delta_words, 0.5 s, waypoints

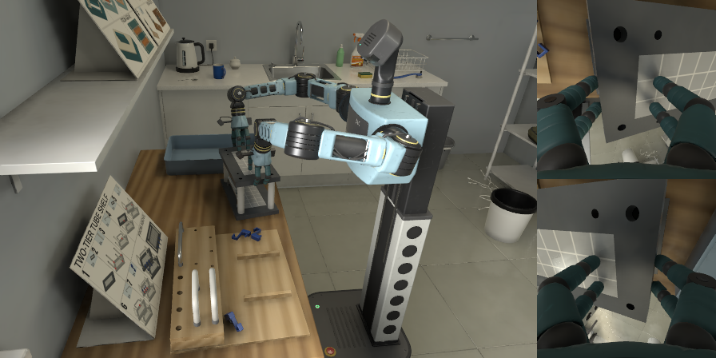R -98 684 1475, 10 93 -35, -29 36 89, 60, tips 18 -38 131, 19 38 131, -19 38 131, -19 -38 131. L -24 683 1245, -11 94 31, -29 -33 90, 60, tips 19 38 131, 19 -38 131, -19 -39 131, -19 38 131. Base. Camera 859, 1 49 87, 100 -2 0

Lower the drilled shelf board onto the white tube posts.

R right 2 down 8 near 4 tipnear 2 ccw 1 close 35t500500500i500466492m500464491r500500500 L down 6 away 2 tipaway 2 tipleft 1 close 36t500500500i500536491m500538490r500500500 B500500500
